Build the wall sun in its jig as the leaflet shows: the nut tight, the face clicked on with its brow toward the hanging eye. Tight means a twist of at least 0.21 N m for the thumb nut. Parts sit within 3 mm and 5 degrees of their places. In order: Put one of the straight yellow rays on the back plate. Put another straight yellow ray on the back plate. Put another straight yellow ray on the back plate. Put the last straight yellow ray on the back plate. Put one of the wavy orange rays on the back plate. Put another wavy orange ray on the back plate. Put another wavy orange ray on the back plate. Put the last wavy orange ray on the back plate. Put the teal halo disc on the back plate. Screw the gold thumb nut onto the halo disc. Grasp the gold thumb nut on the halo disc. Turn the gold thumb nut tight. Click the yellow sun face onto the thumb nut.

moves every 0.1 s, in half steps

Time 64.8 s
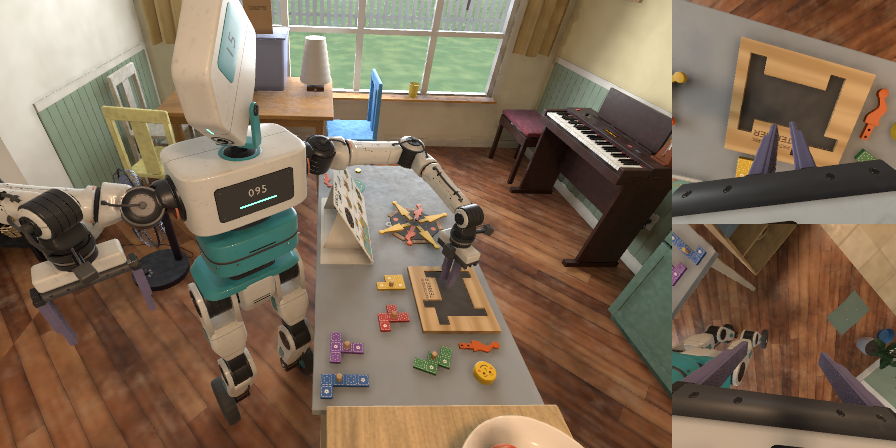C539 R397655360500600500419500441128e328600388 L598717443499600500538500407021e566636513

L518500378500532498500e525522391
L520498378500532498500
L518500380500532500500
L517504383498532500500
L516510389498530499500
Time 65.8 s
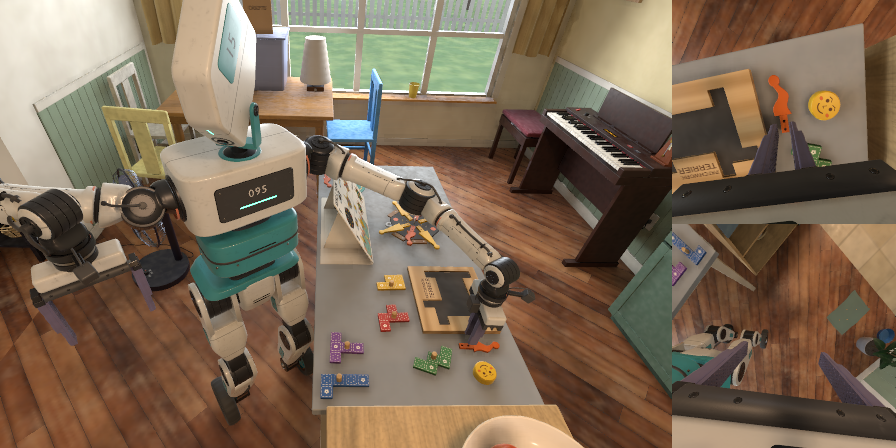C539 R397655360500600500419500441128e328600388 L605722399500600500497500400021e564644461

hold
hold
L502510500498500500509
L503520497
L501534498
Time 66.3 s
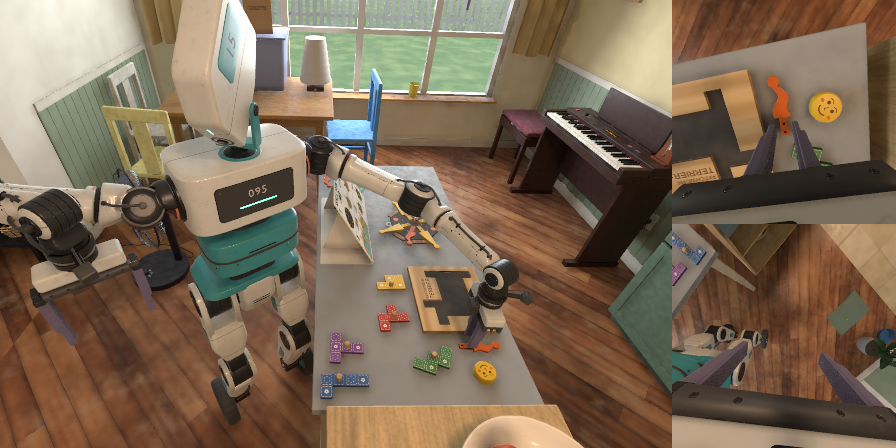C539 R397655360500600500419500441128e328600388 L605725398500600499497499400030e563645460

L500544500
L500538500
L500524500
L502512500
hold
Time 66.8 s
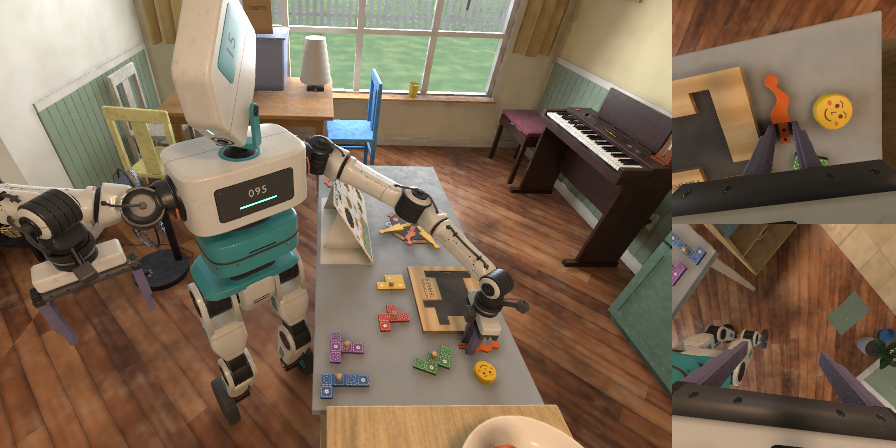C539 R397655360500600500419500441128e328600388 L605732398500600499497499400030e561648457

hold
hold
hold
L500500500500500500470
hold
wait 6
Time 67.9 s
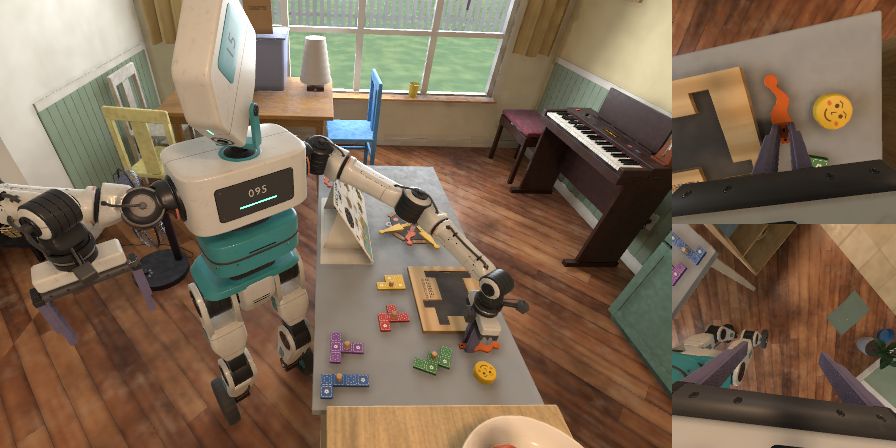C539 R397655360500600500419500441128e328600388 L605732398500600499497499400016e561648457

L500496500
L499482502
L499466506
L501444529500502500500e526470549
L499432554500504500500e534462582
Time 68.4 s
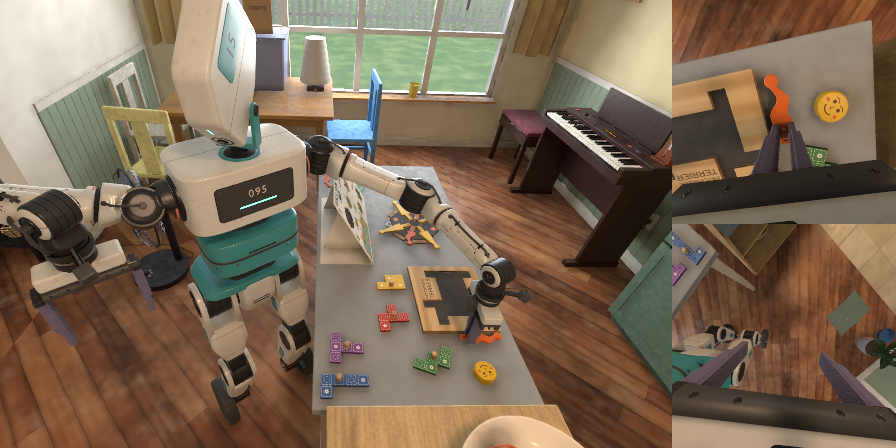C539 R397655359500600500419500441128e328600388 L605723403501600500495500400016e565645464

L497450587500506502500
L496474612500508502500
L497492622500508502500
L496498627500510502500
L494500627500510502500
